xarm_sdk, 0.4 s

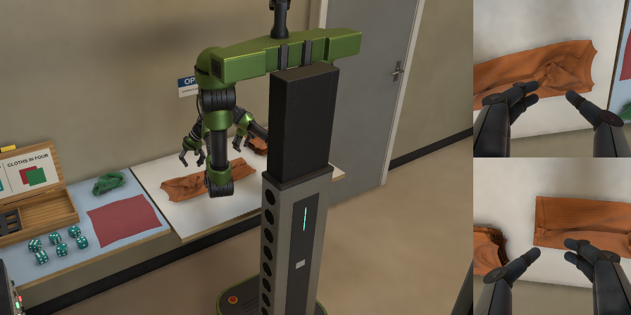R 461 -115 946, 20 1 -98, -26 97 -4, 36, tips 0 -27 146, 12 26 147, -12 26 147. L 437 176 955, 13 0 -99, 27 96 4, 41, tips 0 30 146, 12 -28 147, -12 -28 147. Base. Camera -1080 842 1981, 73 -44 -52, -52 -85 -1
right.set_servo_cartesian([461.2, -115.4, 945.9, -177.5, 11.2, -164.7])
right.set_gripper_position(241)
right.move_thumb(0.0, -26.8, 145.8)
right.move_index(11.5, 26.3, 146.7)
right.move_middle(-11.5, 25.9, 146.7)
left.set_servo_cartesian([436.6, 175.8, 955.2, 178.0, 7.1, 163.8])
left.set_gripper_position(277)
left.move_thumb(0.0, 29.7, 145.6)
left.move_index(11.5, -28.5, 146.8)
left.move_middle(-11.5, -28.3, 146.8)
base.move(0.0, 0.0, 0.0)

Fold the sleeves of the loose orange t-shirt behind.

right.set_servo_cartesian([467.6, -109.1, 933.1, -176.6, 8.8, -151.7])
right.set_gripper_position(264)
right.move_thumb(0.0, -28.9, 145.9)
right.move_index(11.5, 27.4, 146.8)
right.move_middle(-11.5, 27.0, 146.6)
left.set_servo_cartesian([443.5, 186.7, 940.2, 177.9, 5.5, 153.3])
left.set_gripper_position(350)
left.move_thumb(0.0, 35.0, 145.6)
left.move_index(11.5, -33.7, 146.8)
left.move_middle(-11.5, -33.5, 146.8)
base.move(-0.1, 0.1, 0.0)
